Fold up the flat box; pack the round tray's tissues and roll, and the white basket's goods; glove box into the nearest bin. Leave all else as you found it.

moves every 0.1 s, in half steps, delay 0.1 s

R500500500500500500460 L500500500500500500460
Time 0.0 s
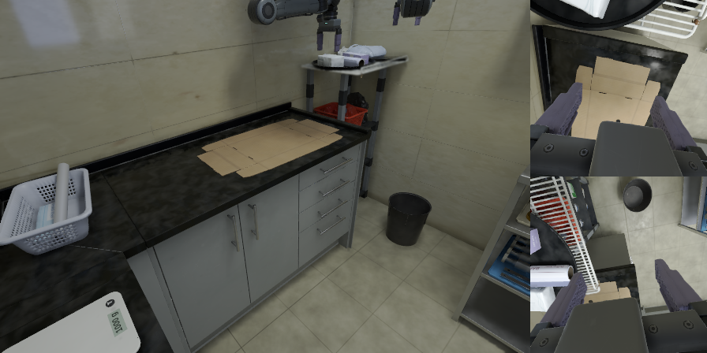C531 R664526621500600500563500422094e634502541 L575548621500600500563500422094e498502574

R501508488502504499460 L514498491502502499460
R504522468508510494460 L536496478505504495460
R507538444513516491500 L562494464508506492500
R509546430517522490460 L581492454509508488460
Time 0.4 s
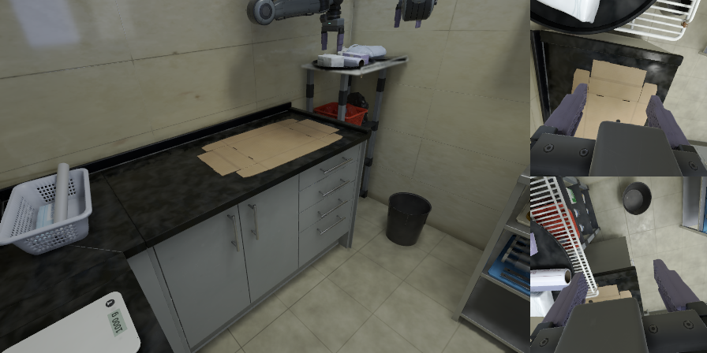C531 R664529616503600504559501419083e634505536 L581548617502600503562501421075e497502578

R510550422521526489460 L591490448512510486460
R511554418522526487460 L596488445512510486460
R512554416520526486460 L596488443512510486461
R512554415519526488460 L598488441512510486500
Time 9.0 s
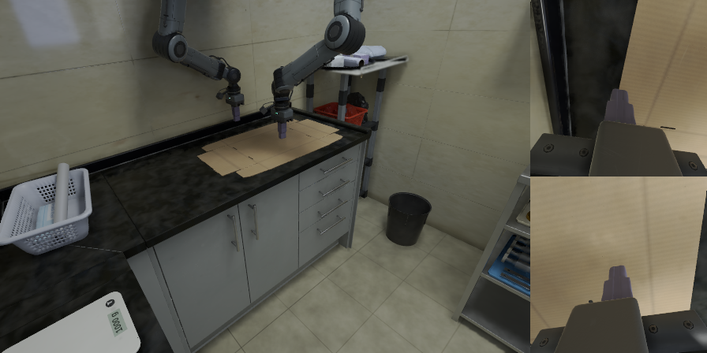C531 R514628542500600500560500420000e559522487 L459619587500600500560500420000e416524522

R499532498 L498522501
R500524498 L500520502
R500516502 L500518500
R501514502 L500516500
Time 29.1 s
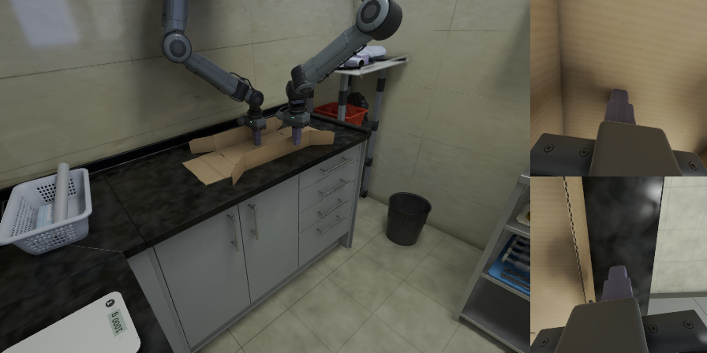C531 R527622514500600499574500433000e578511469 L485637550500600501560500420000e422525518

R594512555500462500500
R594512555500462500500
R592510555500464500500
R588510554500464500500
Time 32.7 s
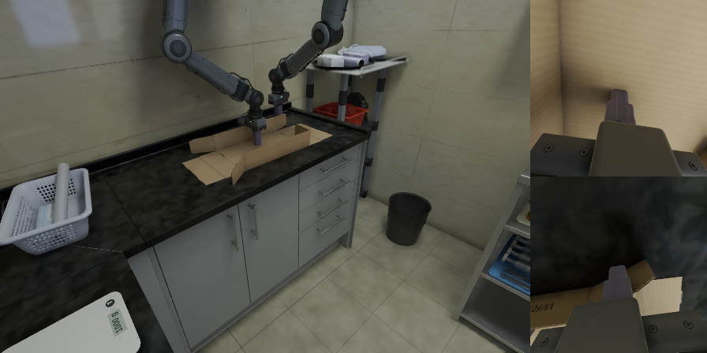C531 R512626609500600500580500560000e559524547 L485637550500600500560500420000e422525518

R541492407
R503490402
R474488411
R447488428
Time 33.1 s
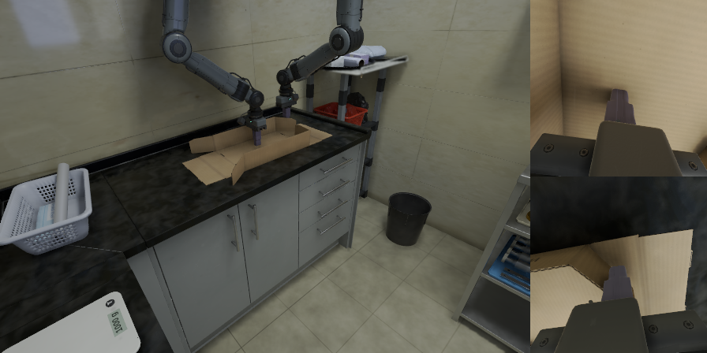C531 R521624588500600500580500560000e573528529 L485637550500600500560500420000e422525518

R433490447498500500500
R415494476
R418494497
R477472492
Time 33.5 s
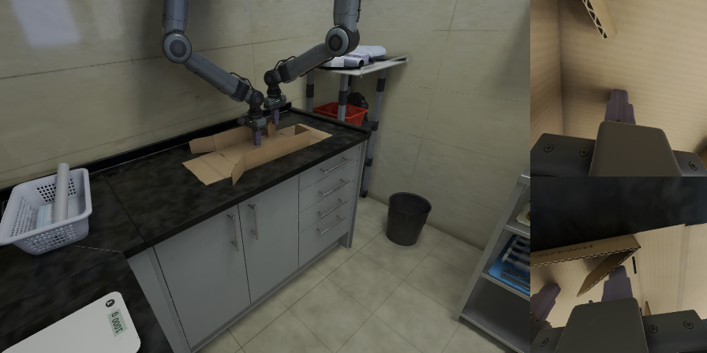C531 R504623580500600500580500560000e568529526 L485637550500600500560500420000e422525518

R544452478
R552468480
R520490494
R502498500
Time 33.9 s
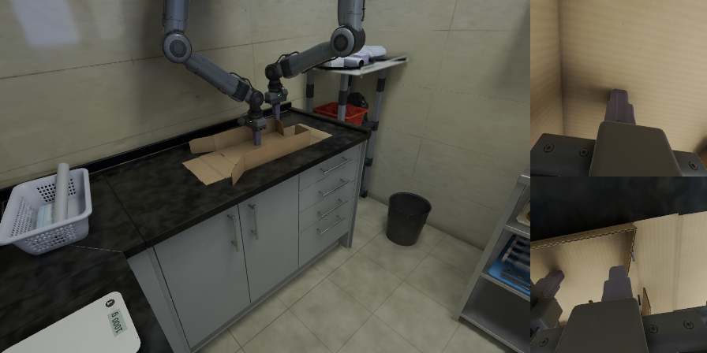C531 R509616577500600500580500560000e572529521 L485637550500600500560500420000e422525518

hold
hold
hold
hold
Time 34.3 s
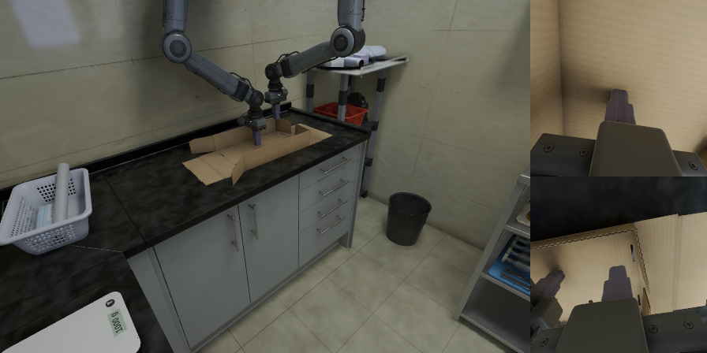C531 R509615577500600500580500560000e572529521 L485637550500600500560500420000e422525518

hold
hold
R546492505500500500540
R587482513500500500540e546496470
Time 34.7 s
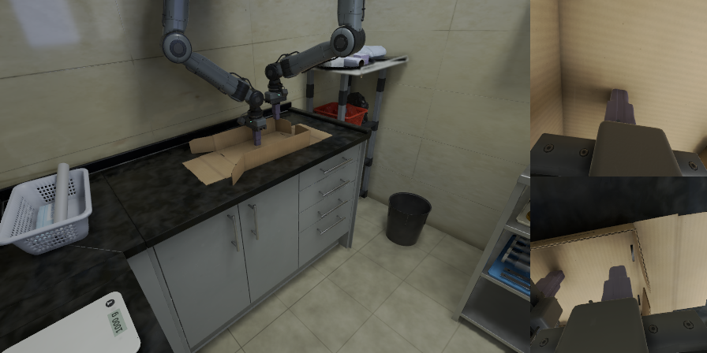C531 R509615577500600500580500560000e572529521 L485637550500600500560500420000e422525518

R605488523500500500540
R596498536500500500540
R594510543500500500540
R589520548500500500540
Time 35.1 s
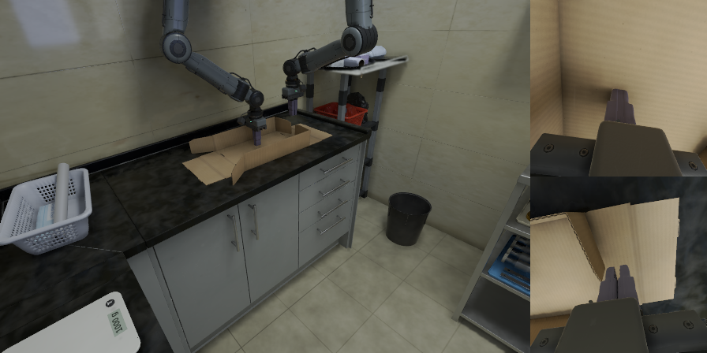C531 R529613582500600500580500560006e580528516 L485637550500600500560500420000e422526518

R586526552500500500540
R586528554
R586530554
R582534551
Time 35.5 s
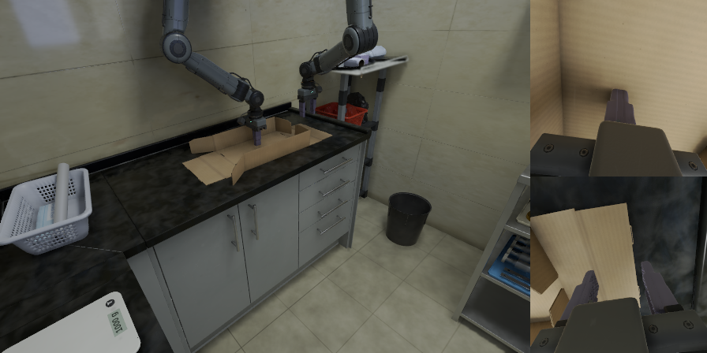C531 R548618594500600500580500560060e582528520 L485637550500600500560500420000e422526518

R572546544
R559556535
R535560519
R509554504
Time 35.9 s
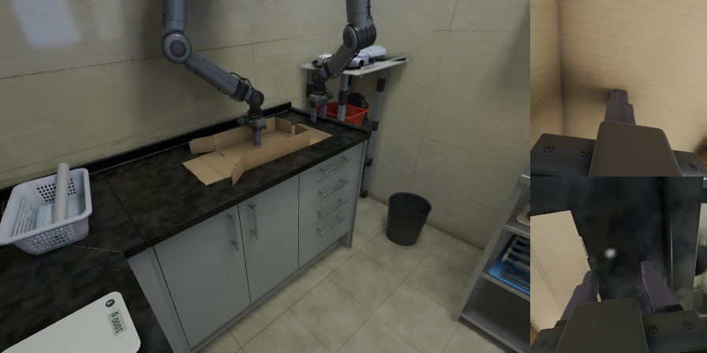C531 R565630605500600500580500560060e585526532 L485637550500600500560500420000e422526518

R492538492
R487518487
R483510484
R483508486
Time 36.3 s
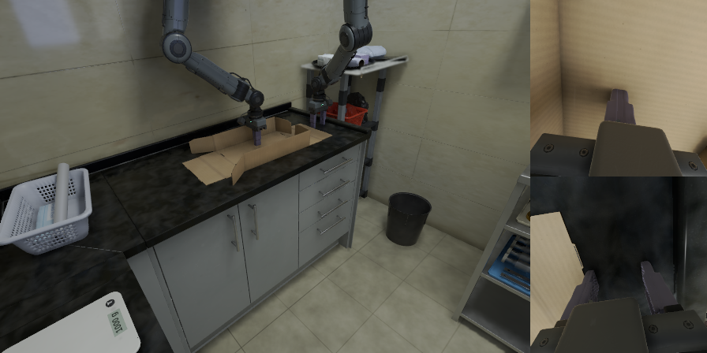C531 R563637603500600500580500560061e583526537 L485637550500600500560500420000e422526518

R485506486
R485504486
R488492489
R487476487
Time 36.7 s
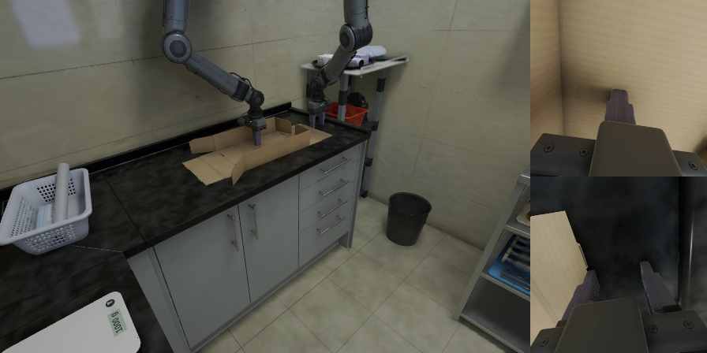C531 R562637603501600500580499560058e582526536 L485637550500600500560500420000e422525518

R483460486
R478456482
R473456477
R469460474
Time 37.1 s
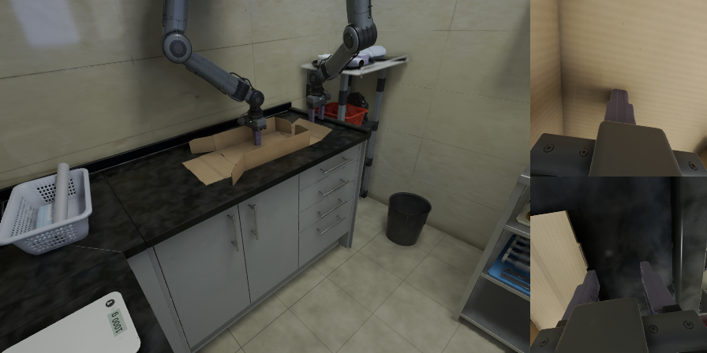C531 R561628601501600501580498560058e584527530 L485637550500600500560500420000e421525518

R465472473
R473486477
R506514501
R537542525
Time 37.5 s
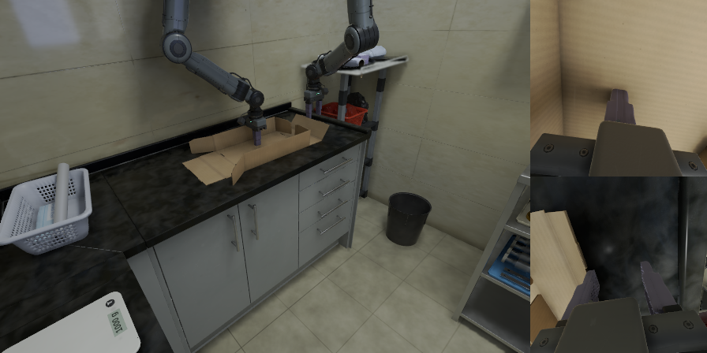C531 R557622599501600500580499560058e584527524 L485637550500600500560500420000e422525518

R537564527
R521566513
R499542496
R483512484
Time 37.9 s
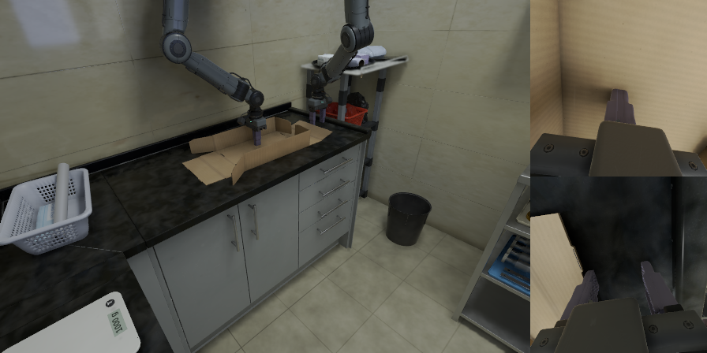C531 R563635603500600500580500560060e584526535 L485637550500600500560500420000e422526518

R485500486
R490502489
hold
hold
R487488487486498507500
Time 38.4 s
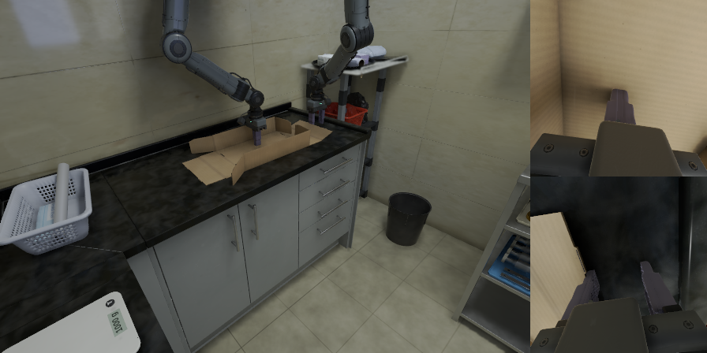C531 R561635602500600501580499560058e583526534 L485637550500600500560500420000e422525518

R481474483476498515500
R474472479473498518500
R471476476473498516500
R467484474476498515500
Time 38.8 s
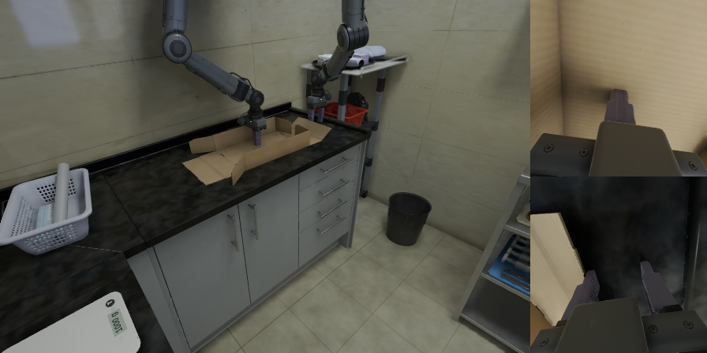C531 R559631600492599487579514559058e579526537 L485637550500600500560500420000e422525518

R466492471478498515500
R467500465478496513500
R472498460481496512500
R464476446476496515500
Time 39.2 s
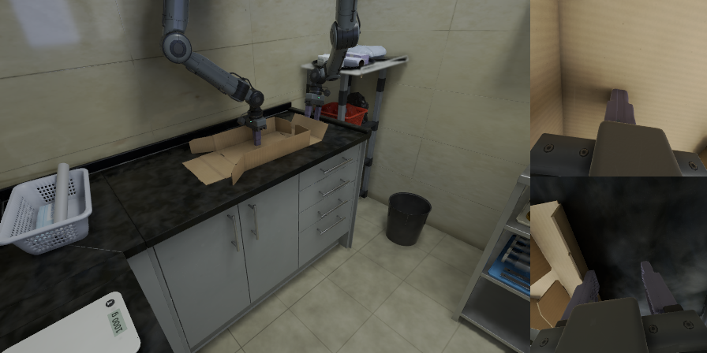C531 R553628596482594471576532557059e574525544 L485637550500600500560500420000e422526518

R452452433473494516500
R444458425481496512500
R446474423491498504500
R446490423
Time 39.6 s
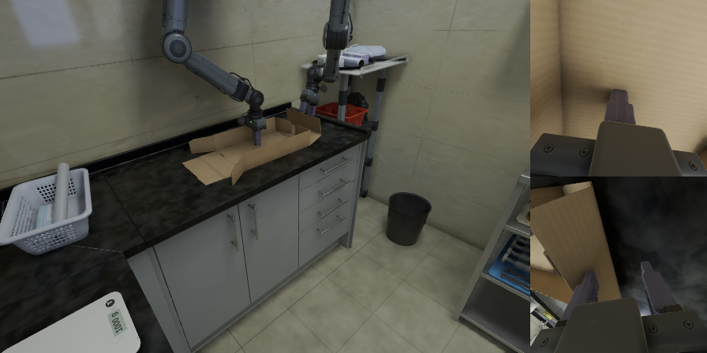C531 R545621586474587458571547553059e565526542 L485637550500600500560500420000e422526517

R442504424
R444512435
R447512446499498496500
R453506456504496484500
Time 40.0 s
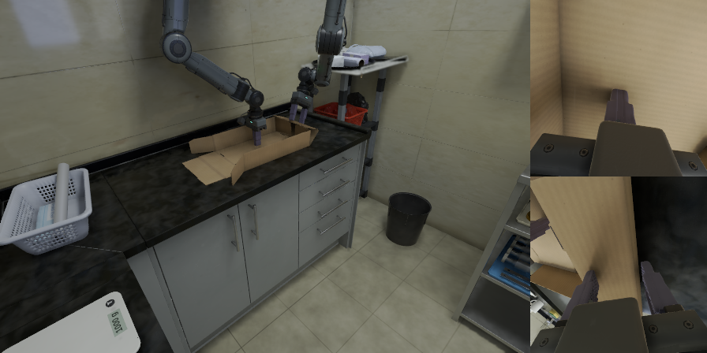C531 R531619570473586456570549552060e558528529 L485637550500600500560500420000e422526518

R460502462508496473500
R474506473515496471500
R487512485519498472500
R496516491518500476500
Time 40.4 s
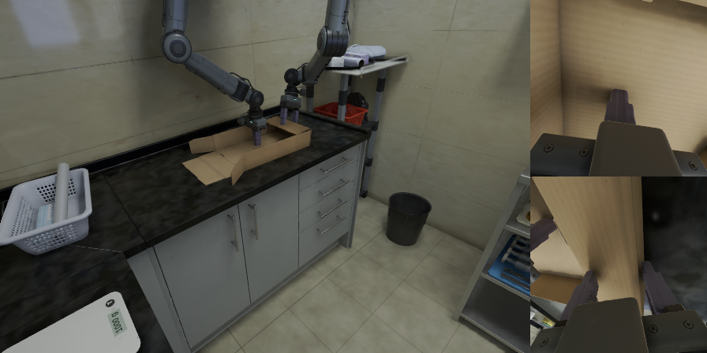C531 R522620563489592461575533557061e560529519 L485637550500600500560500420000e422526518

R499514494515500481500
R503508497509500488500
R503504497
hold
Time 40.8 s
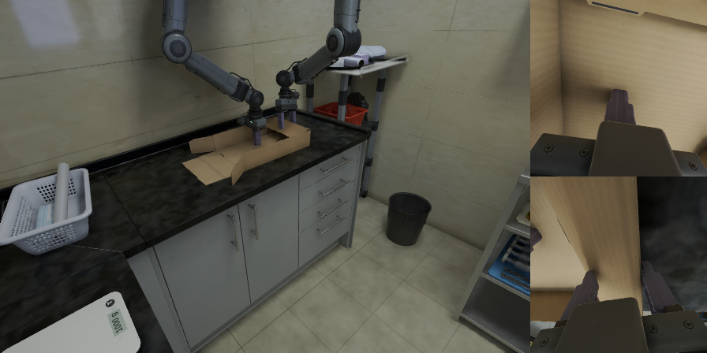C531 R521622563502596472579516559060e568529519 L485637550500600500560500420000e422526518

hold
R504510499502500484495
R506518499503498470487
R512522503498498465500
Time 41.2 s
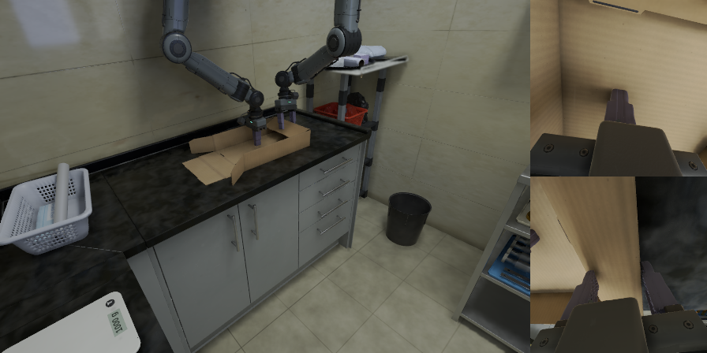C531 R521623562507596472580512559060e568529521 L485637550500600500560500420000e422526518

R515524506492500465482
R513520507489500469500
R507516506487500476500
R505512503491500486497
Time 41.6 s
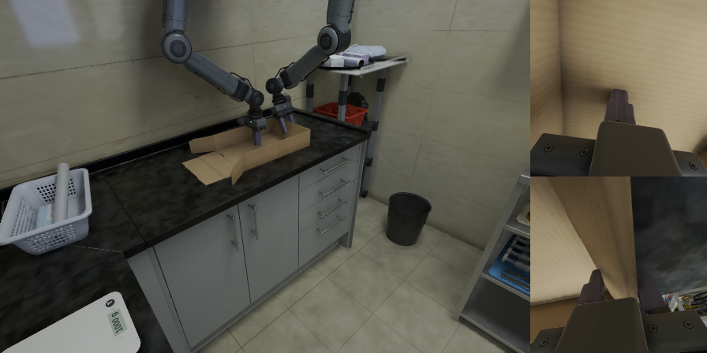C531 R524628564531590468580494560043e561528533 L485637550500600500560500420000e422525518

hold
R504504499
hold
R504502499500500500490
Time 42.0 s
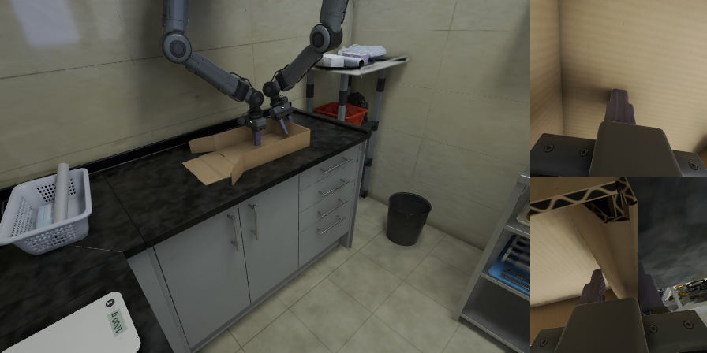C531 R524629565536586464580491560041e556527538 L485637550500600500560500420000e422526518

R502502500500500500467
hold
hold
R499502498
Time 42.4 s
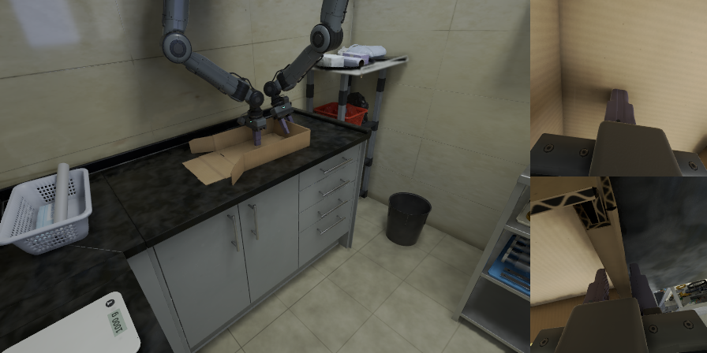C531 R525629565535586463580493559030e557527538 L485637550500600500560500420000e422525518

R504502501
R507502504
R513502507
R515500508
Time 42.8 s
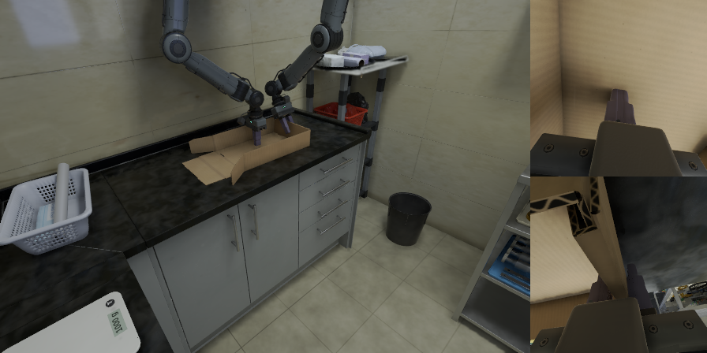C531 R525629565533586462580495559024e557527538 L485637550500600500560500420000e422526518

R515496508
R513494507
hold
hold
